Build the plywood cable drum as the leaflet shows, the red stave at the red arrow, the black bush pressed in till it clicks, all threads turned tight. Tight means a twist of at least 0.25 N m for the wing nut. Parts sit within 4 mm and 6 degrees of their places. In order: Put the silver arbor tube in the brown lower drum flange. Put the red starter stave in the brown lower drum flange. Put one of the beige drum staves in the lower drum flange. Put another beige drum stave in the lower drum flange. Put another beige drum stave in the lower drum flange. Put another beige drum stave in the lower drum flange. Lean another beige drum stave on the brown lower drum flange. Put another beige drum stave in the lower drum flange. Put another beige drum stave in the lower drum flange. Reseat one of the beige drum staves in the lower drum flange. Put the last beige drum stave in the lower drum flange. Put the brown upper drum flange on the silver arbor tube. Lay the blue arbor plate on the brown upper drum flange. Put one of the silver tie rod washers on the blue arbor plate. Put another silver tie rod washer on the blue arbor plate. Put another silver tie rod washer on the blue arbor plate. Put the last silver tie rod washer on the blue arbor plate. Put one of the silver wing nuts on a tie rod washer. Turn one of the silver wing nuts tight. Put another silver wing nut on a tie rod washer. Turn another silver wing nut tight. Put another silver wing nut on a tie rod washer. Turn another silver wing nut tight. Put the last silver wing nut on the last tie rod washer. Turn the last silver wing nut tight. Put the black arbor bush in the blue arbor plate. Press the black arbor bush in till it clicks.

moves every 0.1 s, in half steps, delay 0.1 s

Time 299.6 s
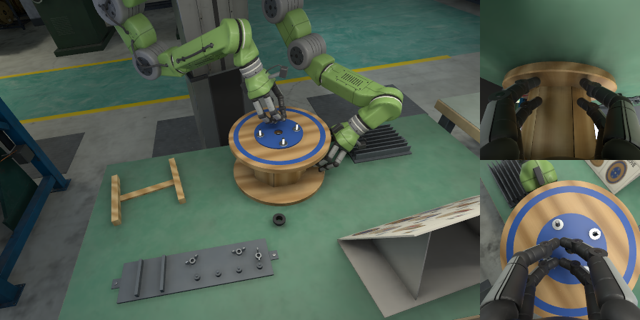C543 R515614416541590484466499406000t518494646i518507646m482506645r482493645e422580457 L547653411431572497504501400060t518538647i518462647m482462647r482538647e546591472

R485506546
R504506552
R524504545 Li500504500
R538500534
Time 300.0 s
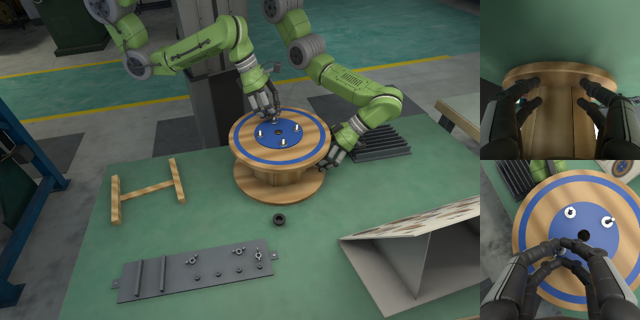C543 R515615426541590484466499406000t518494646i518507646m482508646r482495644e418580453 L547653411431572498504501400060t518538647i518461647m482462647r482538647e546591472

R542500513
R542498493
R534498472
R520498457 Lt501499500
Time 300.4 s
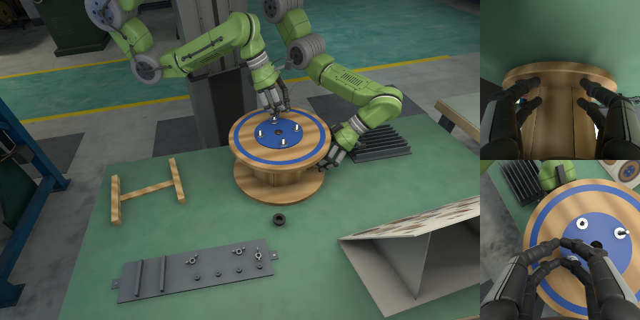C543 R523614426540590485466499406000t518494646i518507646m482505645r482493646e426581451 L547653411431572497504500400060t518538647i518462647m482462647r482538647e546591472

R500502447
R483504448
R469504459m500502501
R459502476
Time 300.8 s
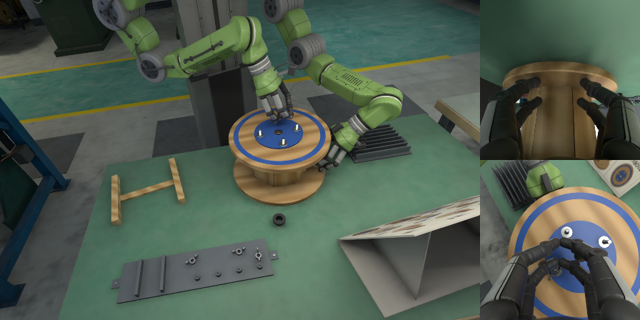C543 R520615416541590485466500406000t518494646i518507646m482505645r482491646e427581454 L547653411431572498504500400060t518538647i518462647m482462647r482538647e546591472

R458500497
R463502518m500499500
R473504538
R487506550
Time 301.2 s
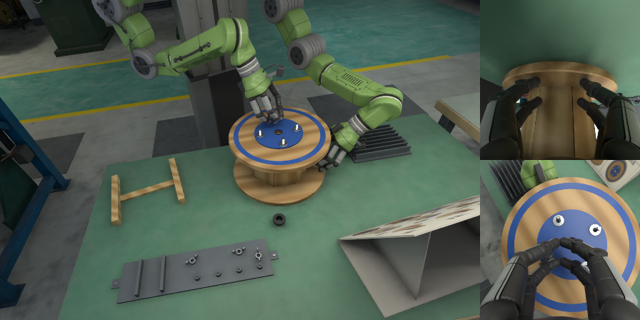C543 R514614419541590484466499406000t518494646i518507646m482507646r482495645e420580457 L547653411431572498504500400060t518538647i518462647m482462647r482538647e546591472

R507504550
R521504544m500496498
R522500529
Li500505500
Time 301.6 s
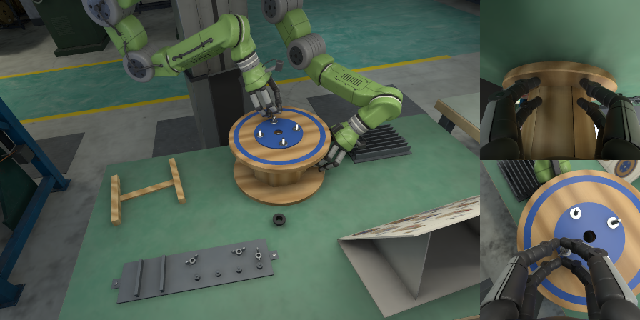C543 R516615427541590484466499406000t518494646i518507646m482508646r482495645e418580452 L547653411431572498504500400060t519538647i518462647m482462647r482538647e546591472

hold
hold
R493504480505498516500e535506503
R487506467513498533500e568494501 Le500502500
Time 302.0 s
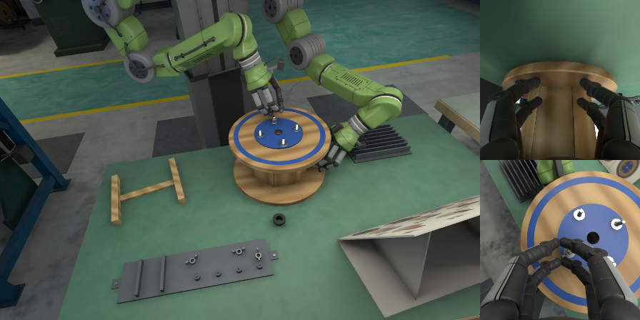C543 R515615426537592486466499406000t518494646i518507646m482508646r482494645e421581452 L547653411431572498504500400060t519538647i518462647m482462647r482538647e546591472

R495510471517500545500
R506512485516502548500
R511512494513500540500
R509510498511500527500r500502499
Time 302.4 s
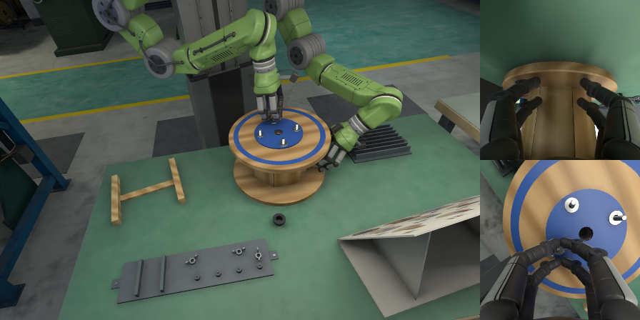C543 R515618423507600496466499406000t518494646i518507646m482508646r482494645e440576448 L547653411431572498504500400060t518538647i518462647m482462647r482538647e546591472

R502508499505500514500
R499504498502508506500m500496498
R499500498500548500500m500496499
R500500500502594499500 Lt500499500
